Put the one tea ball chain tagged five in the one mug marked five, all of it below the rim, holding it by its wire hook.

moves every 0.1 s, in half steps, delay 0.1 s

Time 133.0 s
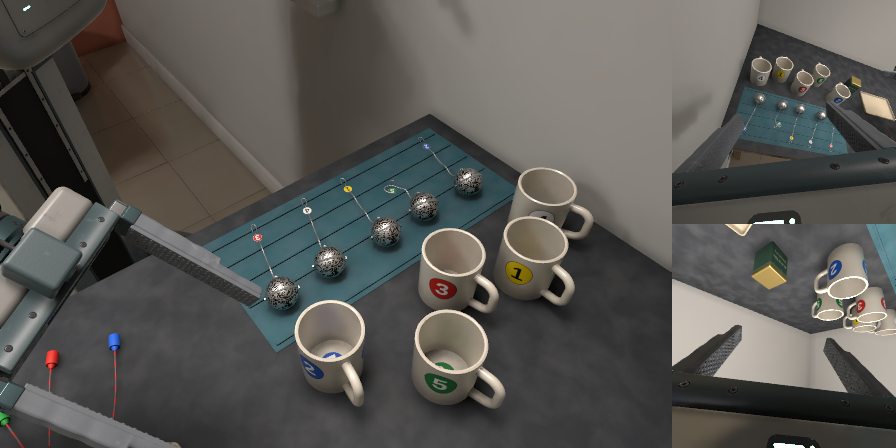C547 R474593300579559483525494597128e344575281 L509574444536561430439459432128e463471546

R499498502 L499498502
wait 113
R509498518504504501500 L491496513
R520498535509508501500e545472479 L485494523502500501500
R526500544512512503500e563474477 L482492531
R526500544513514506500e576500486 L481494536
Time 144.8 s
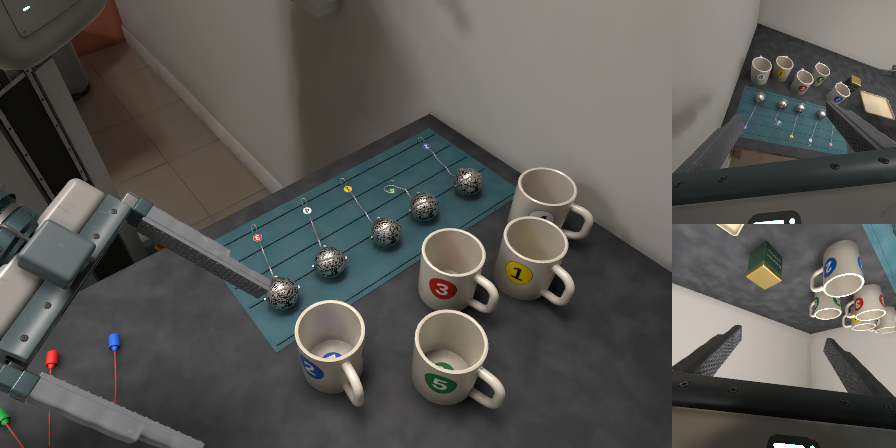C547 R477593304578560483528491596128e350572279 L508573446536562430439459432128e460470548

R525502545513514509500e586532497 L480494534503500502500
R525502545513512509500e594554510 L481494533
R525502545513512509500 L482492531503500502500
R527502549514512512500 L481492533
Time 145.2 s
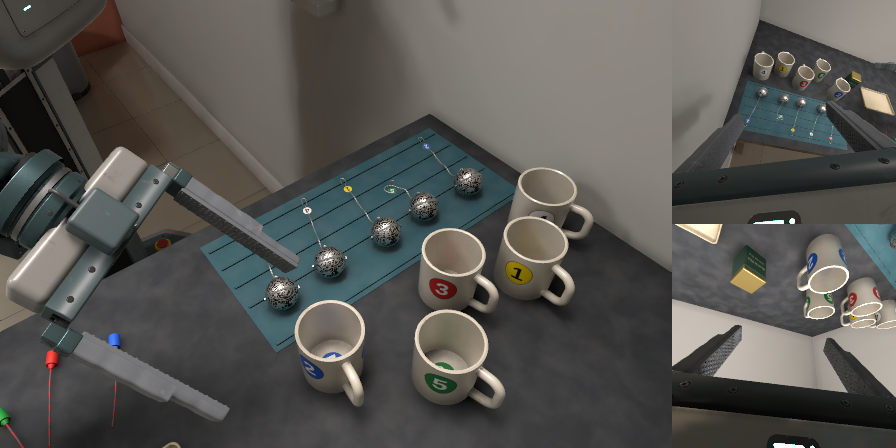C547 R481594310574565481536485592128e364578279 L505572451536563431440460431128e455470553

R534504561518518517500 L481490533503502502500
R540506577521522523500 L480492534
R546508593525526528500e697546561 L484494528
R551510608530530532500e702510561 L490496519501500503500
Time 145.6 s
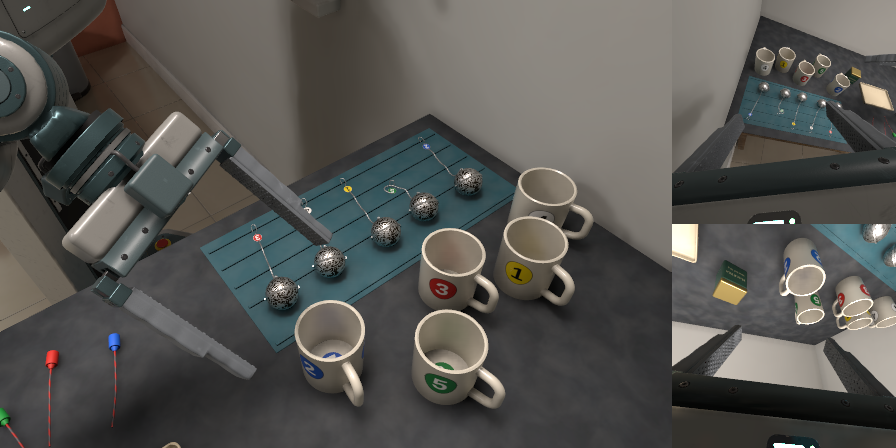C547 R487596321564575482548480585128e389588286 L502571456535564432440460431128e450469557

R555508620532532531500e690476556 L493498510
R556510626534534525500e668456551
R555508630534534518500e641450548
R554510632536534507500e614452545
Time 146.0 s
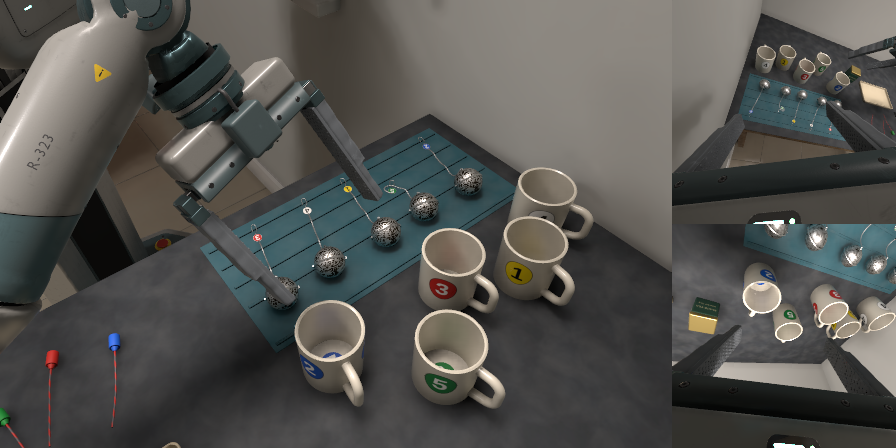C547 R497598341549586486567474570128e418584295 L502571458534565432440459431128e449469558

R554512632536534500500e595454541
R553514631537536495500e583456541
R550516631534536496482e583456545
R548520635533536498500e585462556
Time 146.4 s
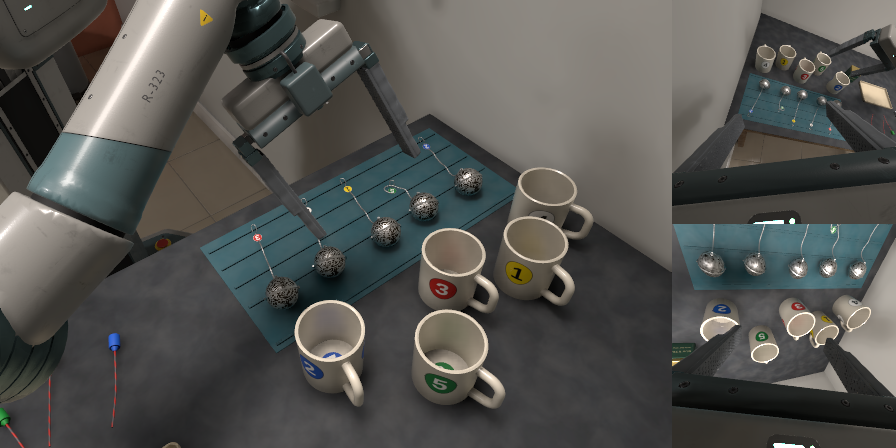C547 R506600362547588493579462549111e433576302 L501571458534565432440459431128e449469558

R543524634527536503482e592462571
R539528634521538509500e598460587
R534532630512540515483e606448604
R529536627502542523500e613430623
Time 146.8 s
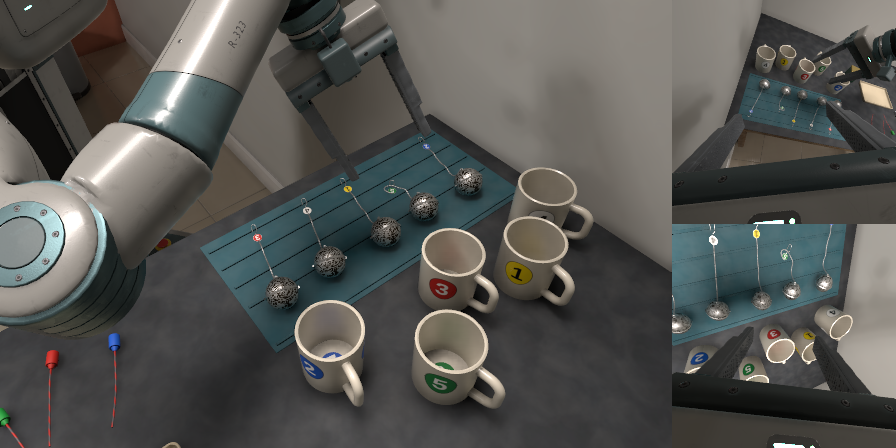C547 R513605384541591494588461526076e449569315 L501571458534565432440459431128e449469558

R521542620491542528482e614414643
R515546611480544534500e610404664
R509552599470542535482e598408685
R506554585461540537500e579422696
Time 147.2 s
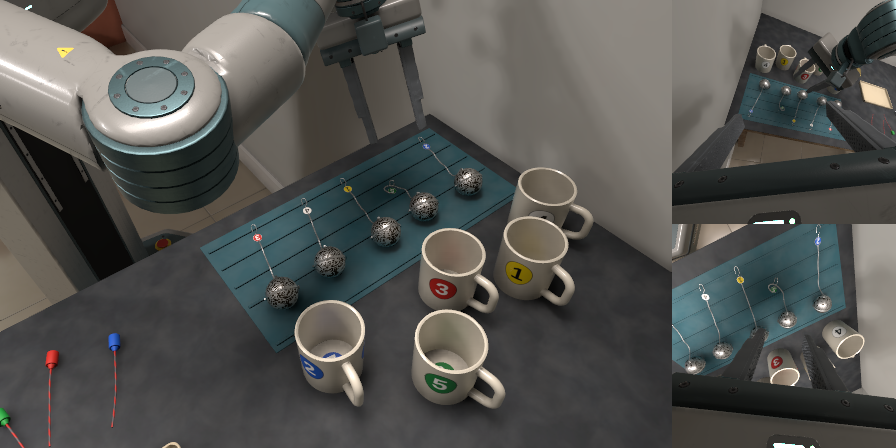C547 R516613403521595478598480506040e467555340 L502571458534565432440459431128e448469558

R501558570459534533500e559442700
R498560554460528528500e538464688
R497560537467522521500e521486657
R498554521477514513500e506508610
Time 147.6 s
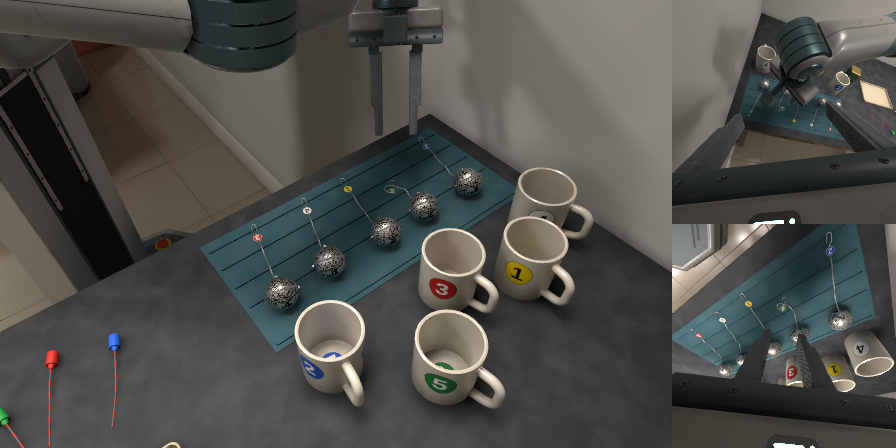C547 R516623413498589455600498491040e475548371 L502571458534565432440459431128e448469558

R498542511e502518566
R498526503
hold
R498502499500500500500
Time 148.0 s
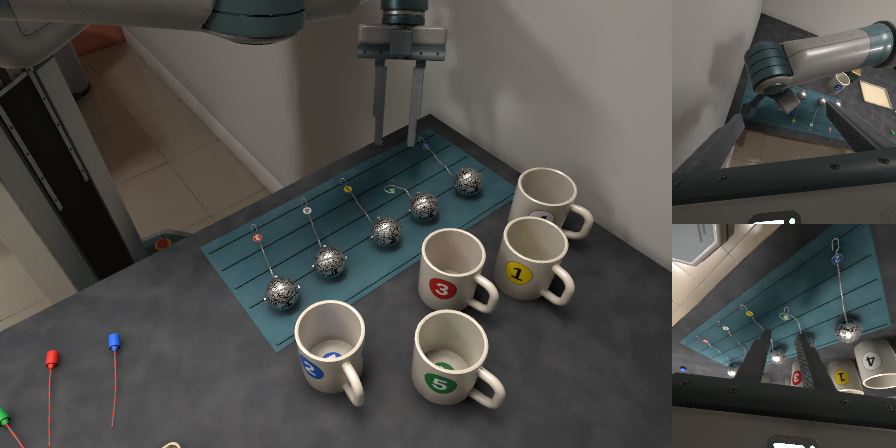C547 R516629414494587450599500488040e475550379 L501571458534565432440459431128e449469558

hold
hold
hold
hold
R497498498
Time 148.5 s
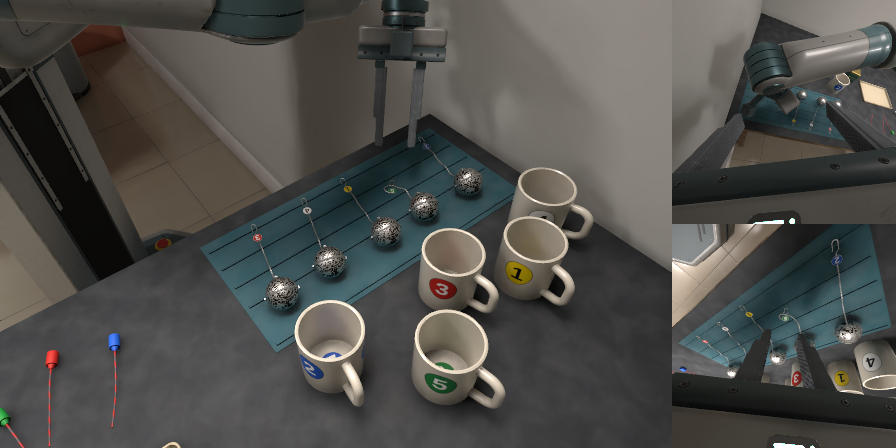C547 R517629415494586450599500488040e475550379 L501571458534565432440459431128e449469558

R495498497 L495496497
R493496496
L495496497
hold
hold
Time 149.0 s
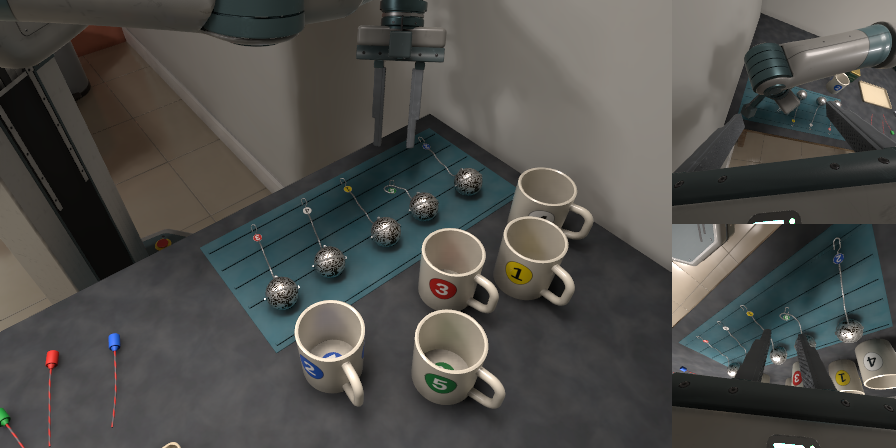C547 R516629414494586450599500488040e475550378 L501571458534565432440459431128e448469558

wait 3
R498502496500490500495
R498508492500480500500
R500518486500470500495
R499530483500464500500
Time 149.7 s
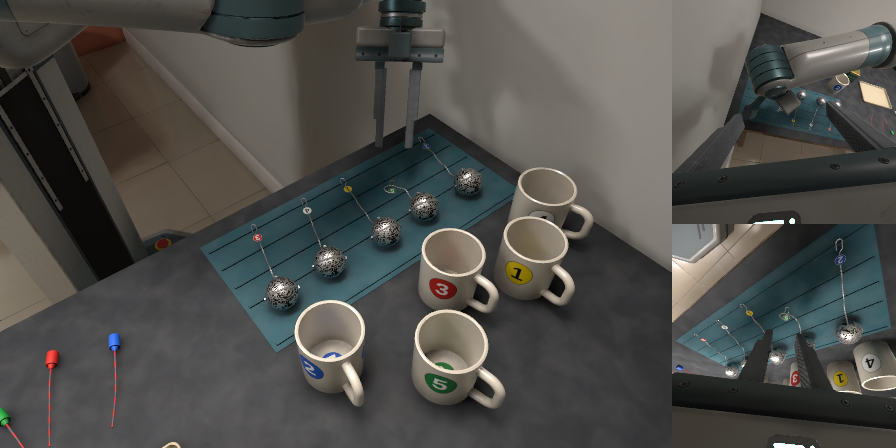C547 R516630414497586450600500494030e475550376 L501571458534565432440459431128e448469558

R500546481501462498495
R499556483501464498500
R499560487500474500495
R498556492500484500500
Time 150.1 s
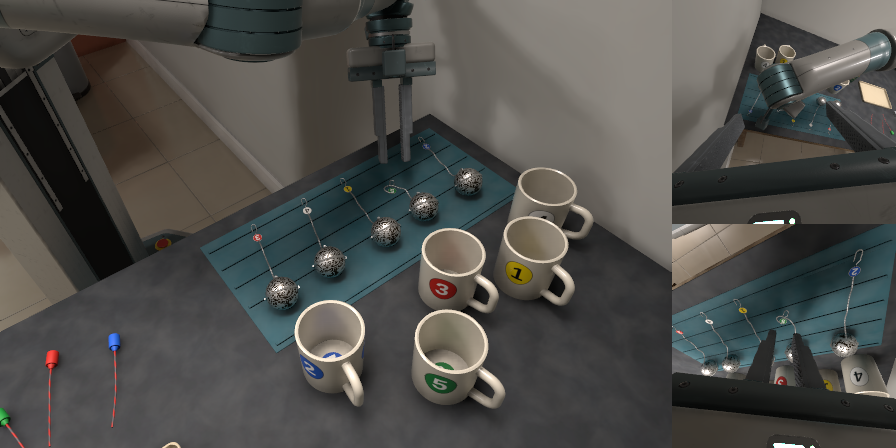C547 R517637411507586450599500515020e474553372 L501571457534565432440459431128e448469558

R498544496500492500495
R498532499
R496522499
R498514499
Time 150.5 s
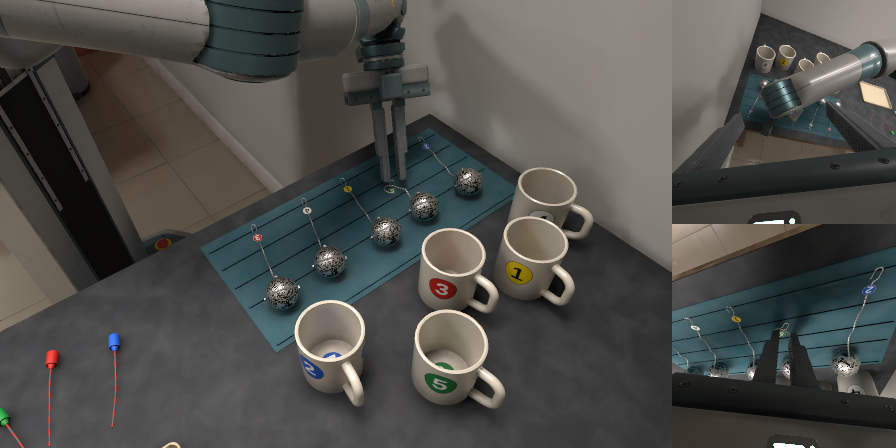C547 R517645410510586451598500520015e474557372 L501571458534565432440459431128e448469558

R498508499
hold
hold
hold
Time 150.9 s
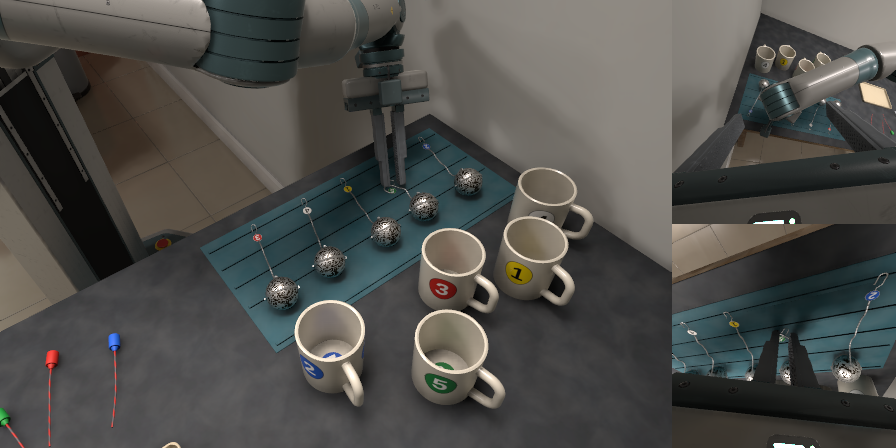C547 R517646410510586451598500520015e474558373 L501571458534565432440459431128e448469558

hold
R497500498
R497504498
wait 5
R498502499
R498500499502500501497
hold
R497500498500500500497
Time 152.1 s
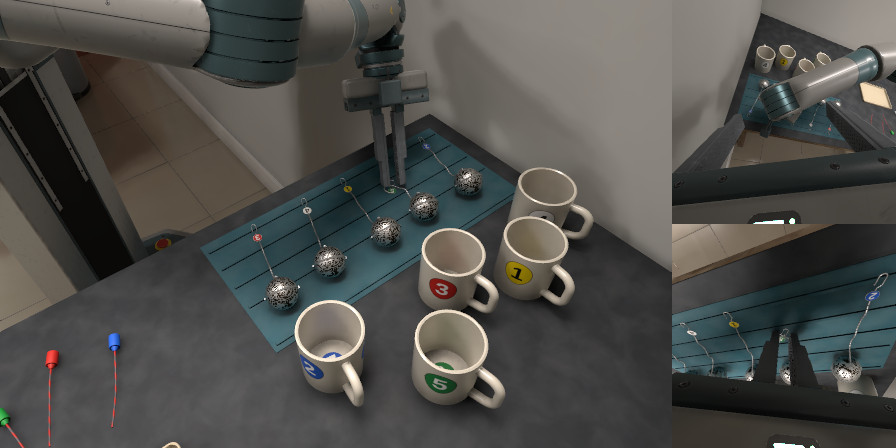C547 R517646410510587451598500520012e474558373 L501571458534565432440459431128e448469558

Re501496506
R497500498
hold
hold
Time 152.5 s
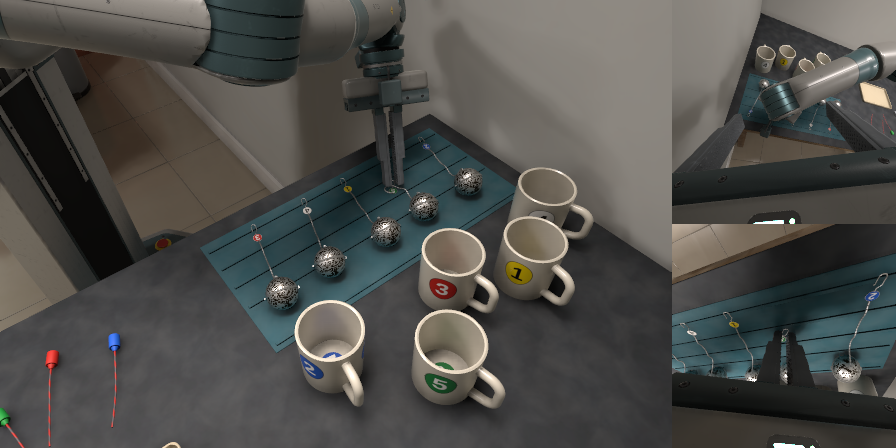C547 R517646410510586451598500520009e474557373 L501571458534565432440459431128e448469558

hold
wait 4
R498500496502502501500
R499500497503510499500
R501500498504522501500
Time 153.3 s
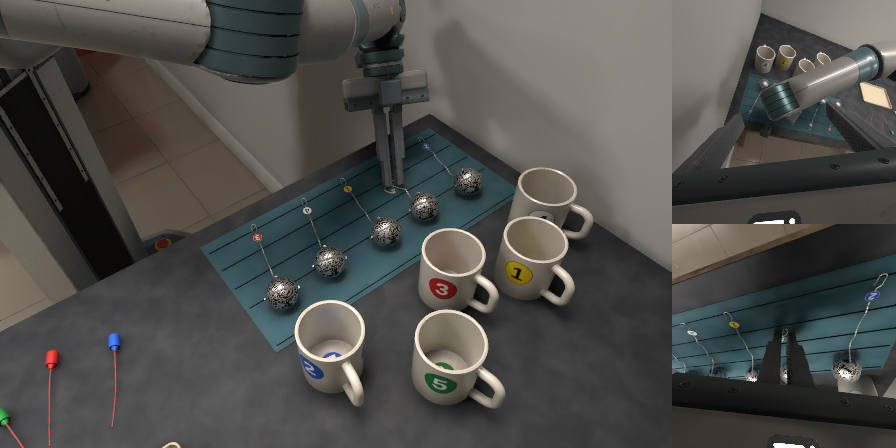C547 R517646410509587451598500518008e474557373 L501571458534565432440459431128e448469558

R503500499506534499500
R503500499507542500500
R502500501507546500500
R502500501507548500500
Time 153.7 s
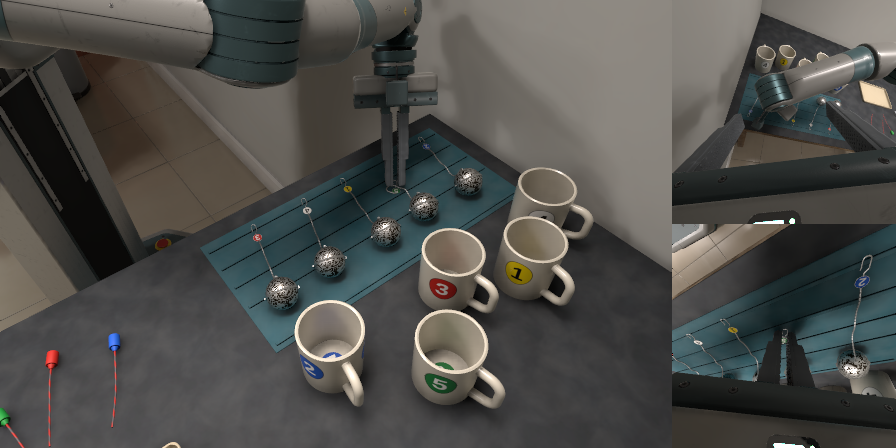C547 R517647410499588453600500497008e474559375 L501571458534565432440459431128e448469558

R503500502508548498500
R503500502508550498500
R503500502508550498500
R503500502507548497500
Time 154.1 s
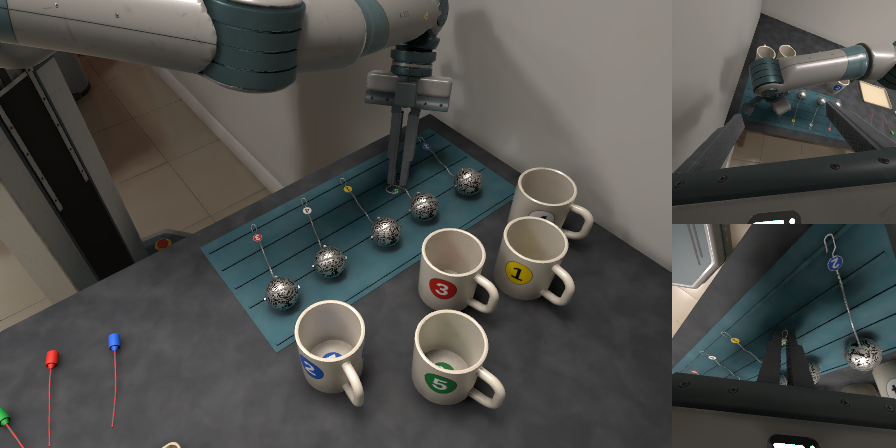C547 R518647411487590459595500470008e473562377 L501571458534565432440459431128e448469558

R503500502508548496497e501506513
R502500504508548496500
R503500502508546496500
R503502502506542494500
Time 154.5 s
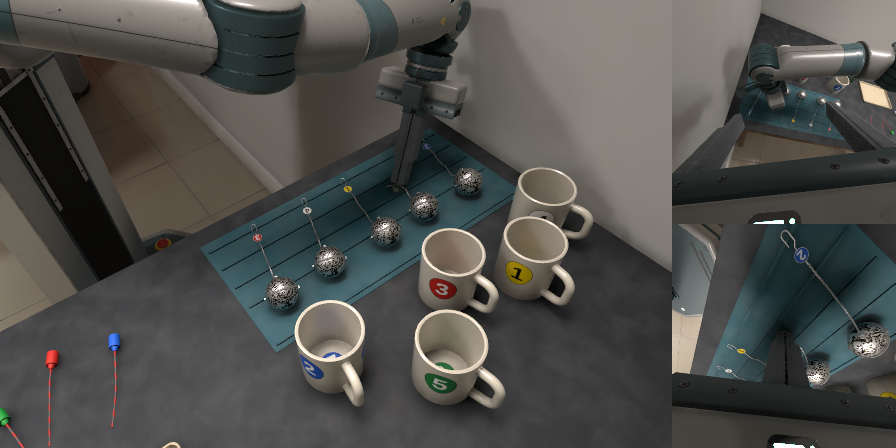C547 R519647412479592467584500446001e473563378 L501571458534565432440459431128e448469558

R502500501503530495500
R500500500
hold
R498500499500502500500
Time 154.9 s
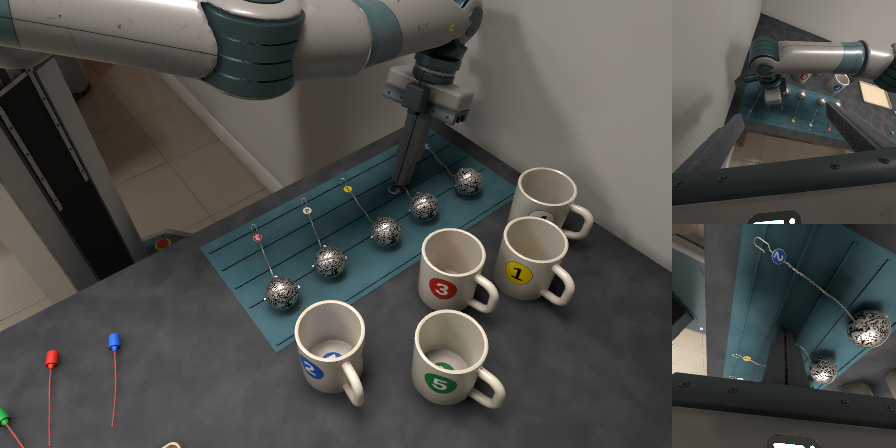C547 R520647412476593472576500435001e473563377 L501571457534565432440459431128e448469558

hold
hold
hold
R498498499
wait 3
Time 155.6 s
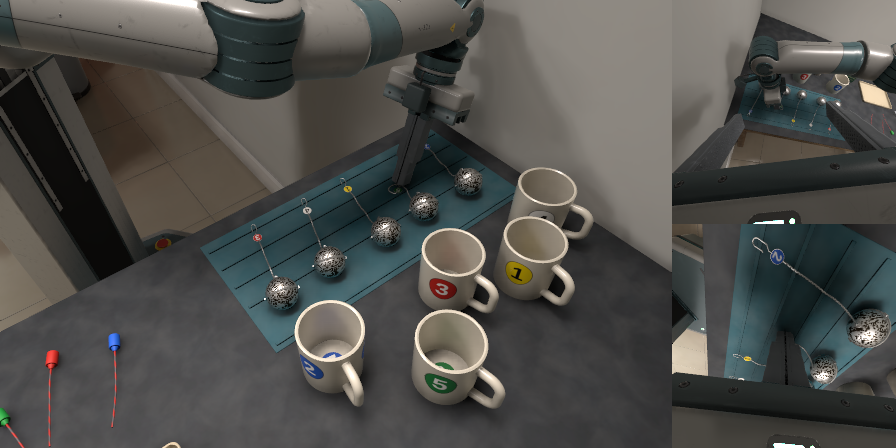C547 R520647412476593472576500435001e473563378 L501571458534565432440459431128e448469558

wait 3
R497494498
R497488498500500500525
R494486494500494500500
R492488487500486500500
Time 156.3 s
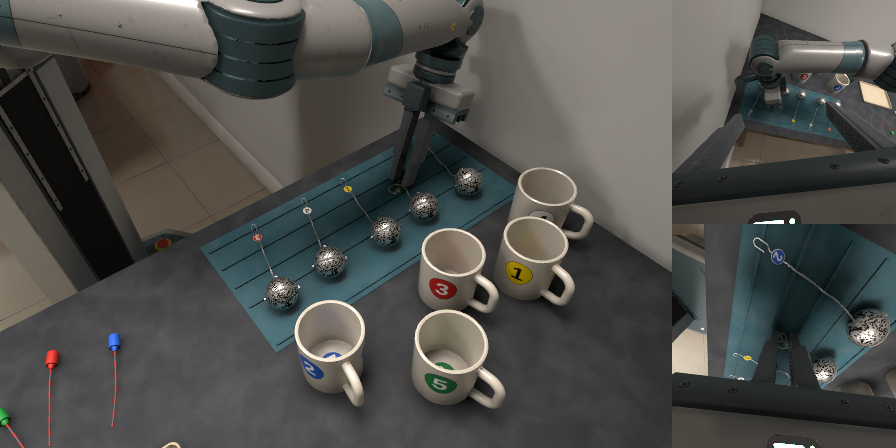C547 R520646412476593471576500436015e473563377 L501571458534565432440459431128e448469558

R491488482500480500500
R488488478499478502500
R490494486499482502500
R494498491
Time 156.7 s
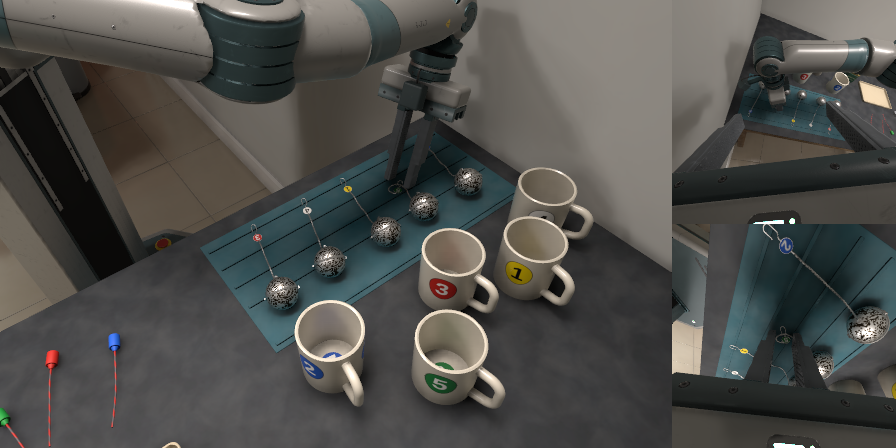C547 R518645410479593469583500444026e473562373 L501570457534565432440459431128e448468558

hold
hold
hold
hold
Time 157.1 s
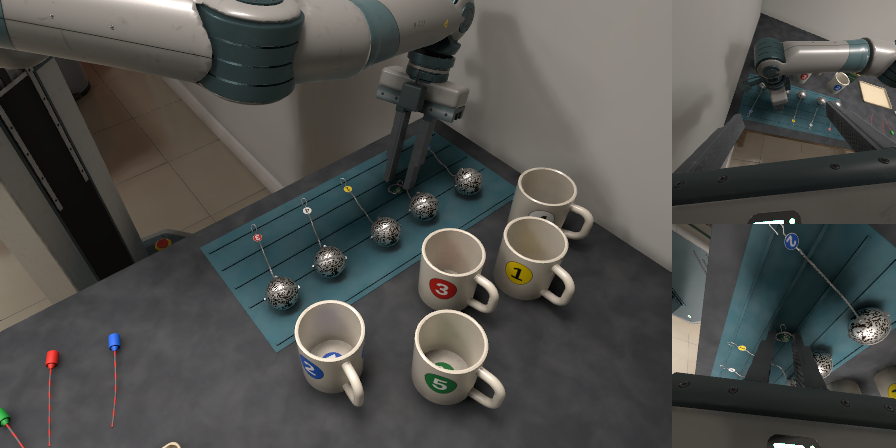C547 R518645410479593468584500445026e473562373 L501571458534565432440459431128e448469558

hold
hold
R504500501510510492514
R509502501517520485525
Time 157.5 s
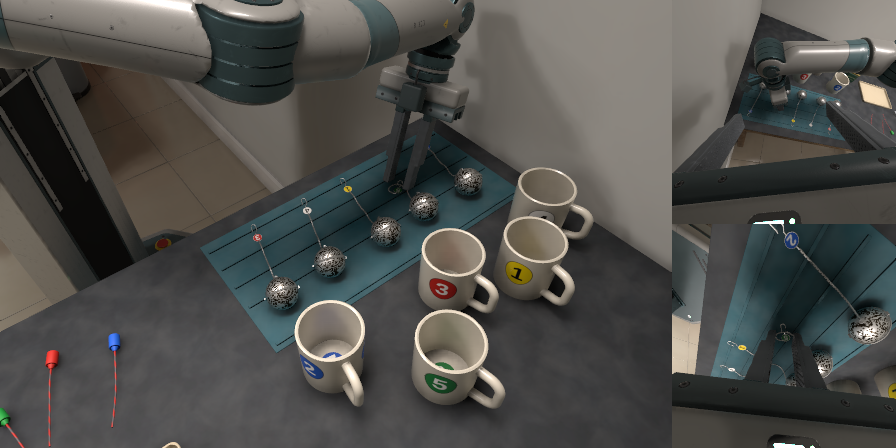C547 R519645410480593469583500444031e473562372 L501571458534565432440459431128e448469558

R513502502523526479500
R513502502524528478500
R515502503525530476500
R517502504525530476500
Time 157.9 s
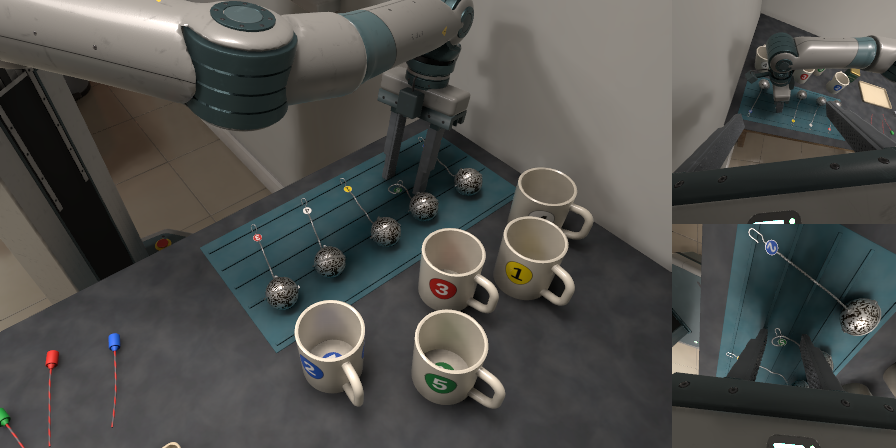C547 R521646410488598484574498432051e471563361 L501571457534565432440459431128e448469558

R517502504525530476500e480510429
R515500503524528478500
R509500501520520484500
hold
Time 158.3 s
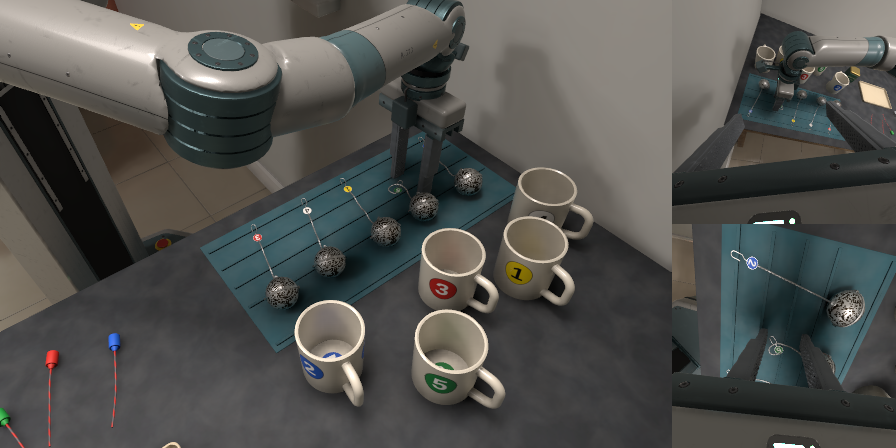C547 R524647411498600498562499422051e468565350 L501571457534565432440459431128e448469558

R501498498
R500498500501502498500
hold
hold
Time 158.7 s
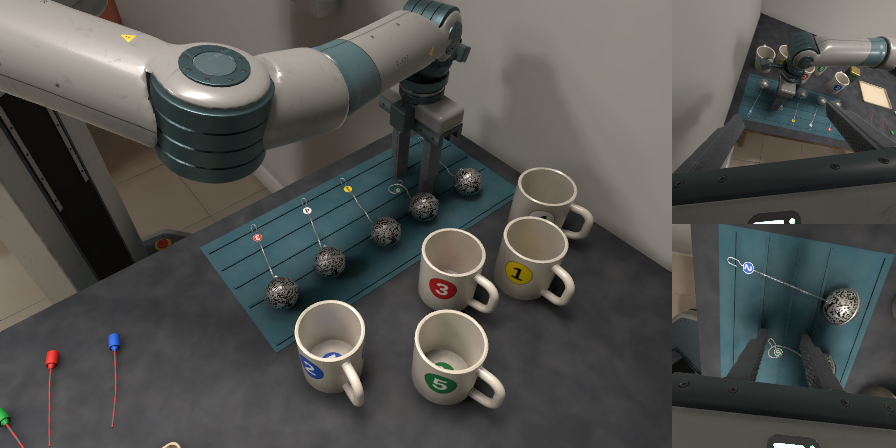C547 R524647411500600500560500420051e468565348 L501571458534565432440459431128e448469558

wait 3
R497502498
R497506498
R497508498
R497506498
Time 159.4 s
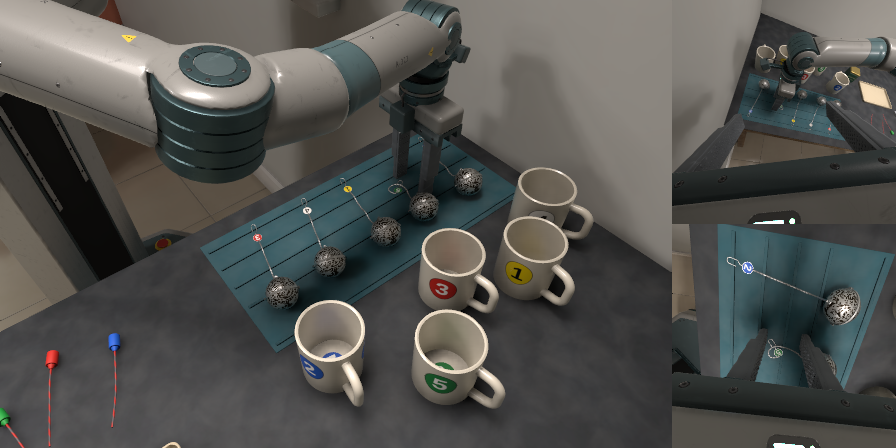C547 R524647411500600500560500420051e468566348 L501571458534565432440459431128e448469558

hold
hold
R497500501
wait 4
R497500501500500500497
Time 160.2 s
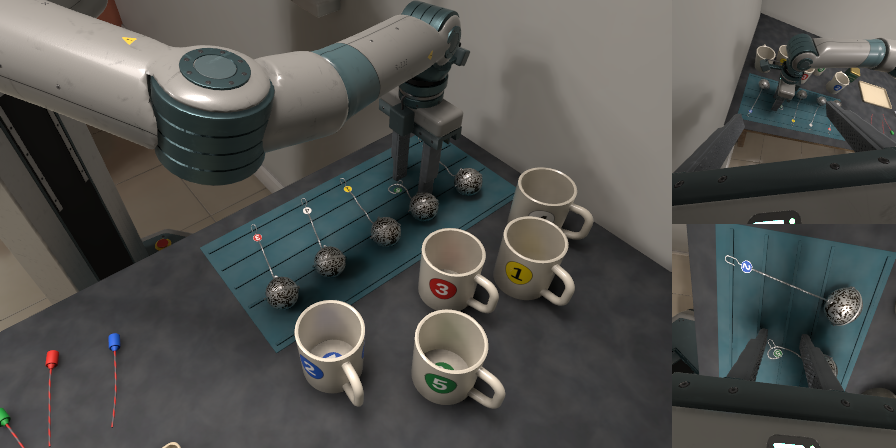C547 R524648410500600500560500420051e468566348 L501571457534565432440459431128e448469558

R499500502
R500500500500500500497
hold
R498500499500500500497
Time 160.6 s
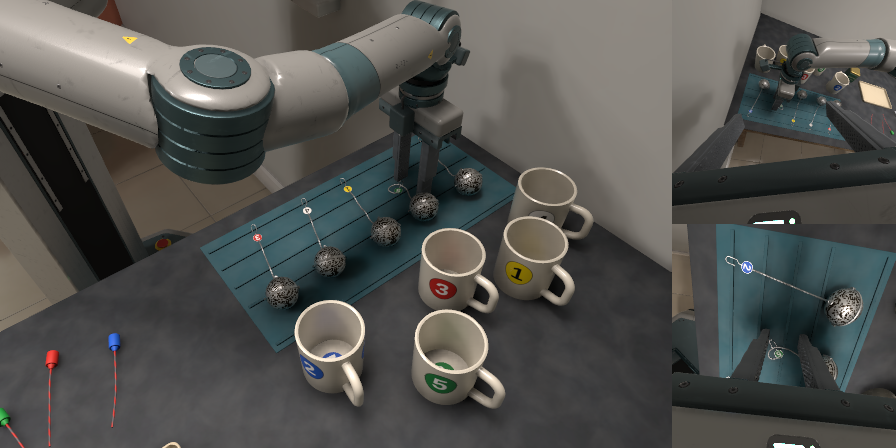C547 R524648411500600500560500420045e468566349 L501571458534565432440459431128e448469558

hold
R498500499500500500497
hold
R498500499501500498497
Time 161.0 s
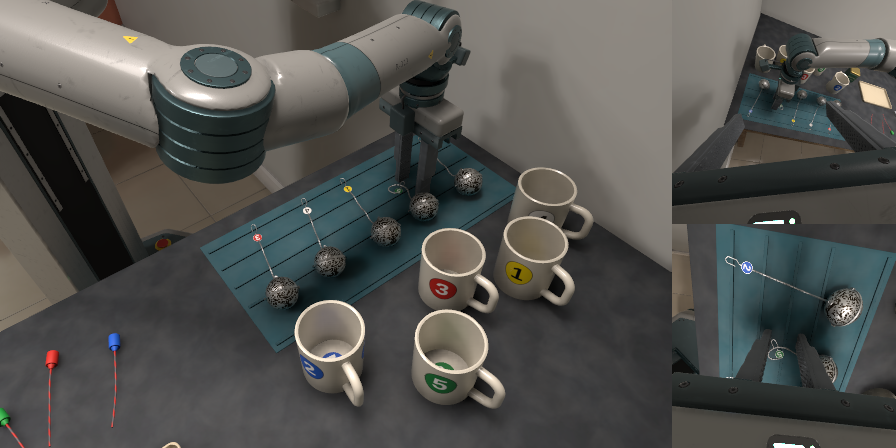C547 R524648411500600500560500420039e468566349 L501571458534565432440459431128e448469558

hold
R498500499500500500497
R498500499500500500500
R498500499500500500497
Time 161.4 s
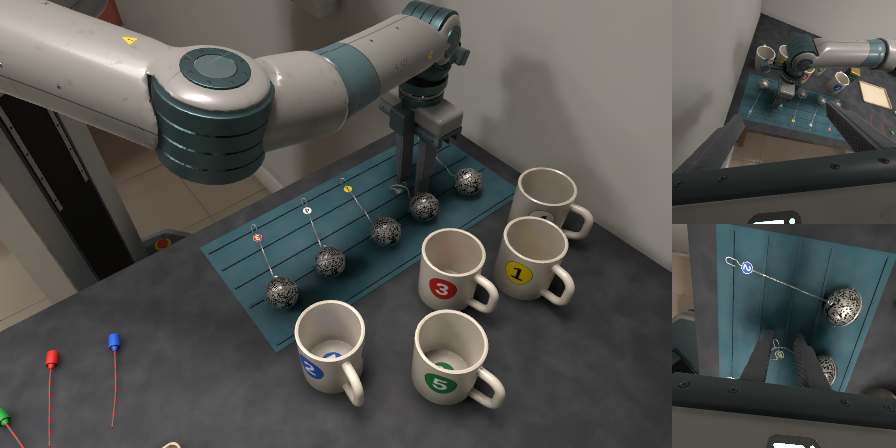C547 R524648411500600500560500420033e468566349 L501571457534565432440459431128e448469558

hold
R498500499500500500497
hold
R498500499500500500497
